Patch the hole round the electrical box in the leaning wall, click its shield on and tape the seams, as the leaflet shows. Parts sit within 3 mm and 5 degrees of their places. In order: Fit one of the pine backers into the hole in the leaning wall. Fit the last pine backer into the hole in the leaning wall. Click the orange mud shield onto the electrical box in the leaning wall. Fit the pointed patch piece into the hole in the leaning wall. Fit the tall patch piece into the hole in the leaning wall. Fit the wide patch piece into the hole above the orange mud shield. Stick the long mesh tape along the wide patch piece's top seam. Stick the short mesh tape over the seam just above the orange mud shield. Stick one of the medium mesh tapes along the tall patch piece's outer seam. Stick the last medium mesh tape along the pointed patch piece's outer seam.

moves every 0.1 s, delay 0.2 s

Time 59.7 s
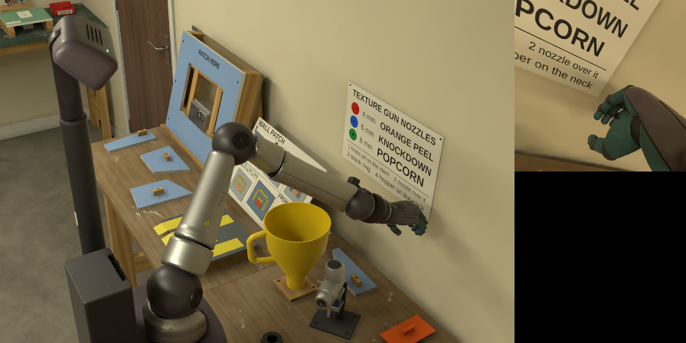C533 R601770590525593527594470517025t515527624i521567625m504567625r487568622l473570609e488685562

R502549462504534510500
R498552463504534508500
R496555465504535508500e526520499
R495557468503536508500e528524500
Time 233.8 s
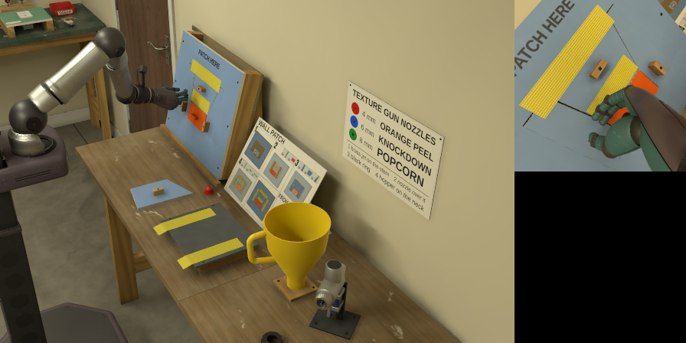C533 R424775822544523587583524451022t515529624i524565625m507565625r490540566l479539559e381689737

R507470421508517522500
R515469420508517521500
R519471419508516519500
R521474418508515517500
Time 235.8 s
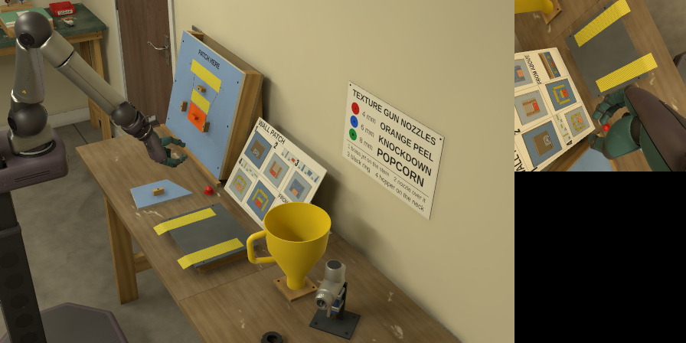C533 R440771691573535559500586449022t515528624i524565625m507566625r490540566l479539559e347662670

R492540423509509507500
R491542424509509507500
R490545426509510507500
R489546427509510506500
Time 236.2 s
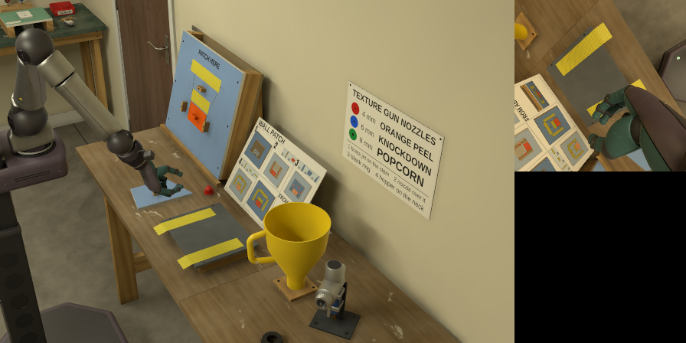C533 R438783666576535555488590459022t515528624i524565625m507566625r490540566l479539559e351670657

R489548431510510506500
R489549434511510506500
R490549441510510506500
R492547448508508505500
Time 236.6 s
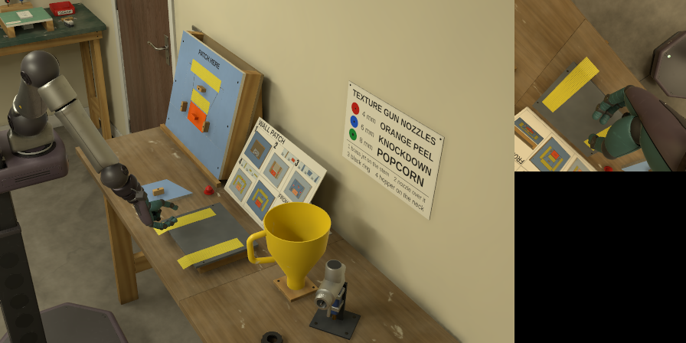C533 R436799642579534550478593471022t515528624i524565625m507566625r490540566l479539559e357682645

R494542459506506503500
R497535470
R499526481
R500517490
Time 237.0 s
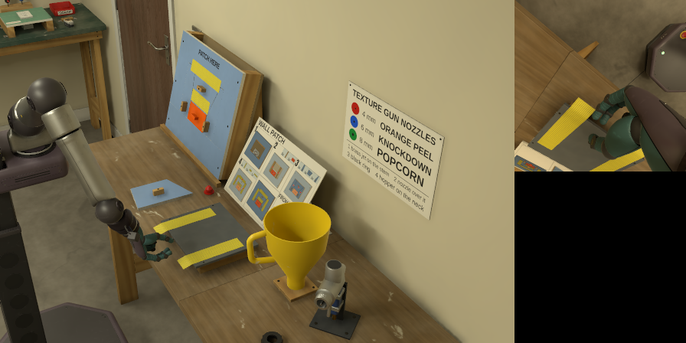C533 R433814625581534547471594482022t515528624i524565625m507566625r490540566l479539559e361696635

R500509496
R500504499
hold
hold
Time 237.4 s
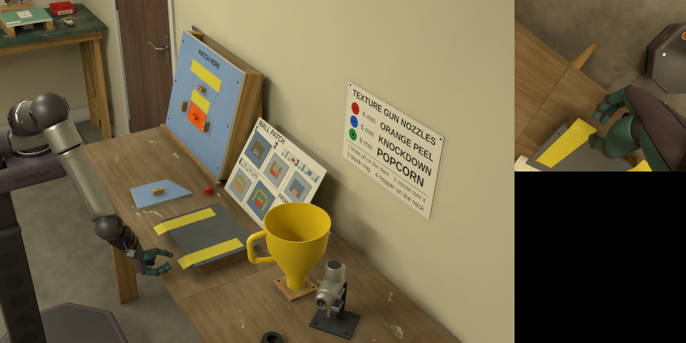C533 R433820621582534547471594483022t515528624i524565625m507566625r490540566l479539559e362701633

hold
hold
hold
R499499502
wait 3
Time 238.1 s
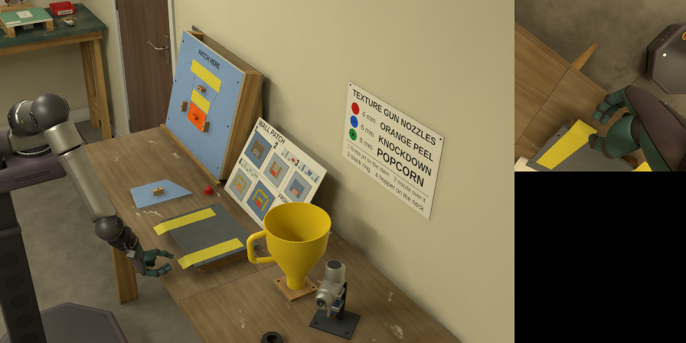C533 R433820621582534546471594483022t515528624i524565625m507566625r490540566l479539559e362700633

R507505505500500501500
R515511510
R523515514
R524516515
R520511512500501500500
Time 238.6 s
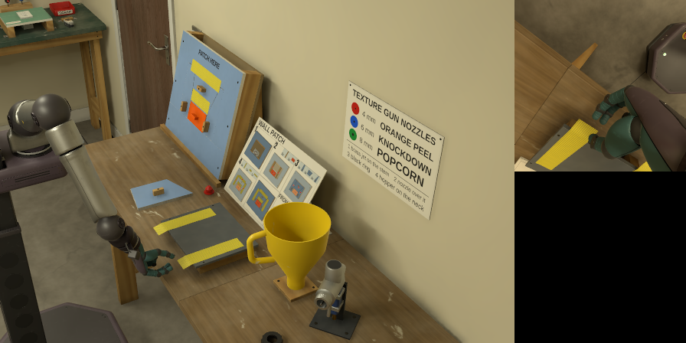C533 R436822623582534547470594483022t515528624i524565625m507566625r490540566l479539559e365703634

R513508509
R507503505
hold
hold
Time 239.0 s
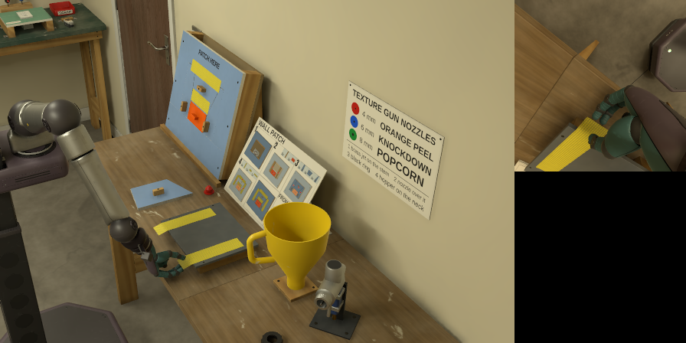C533 R443826626582535546470594483022t515528624i524565625m507566625r490540566l479539559e369706635

Rt500505500i500496500m500495500
hold
Rt500505500i500495500m500495500
Rt500504500i500495500m500494500
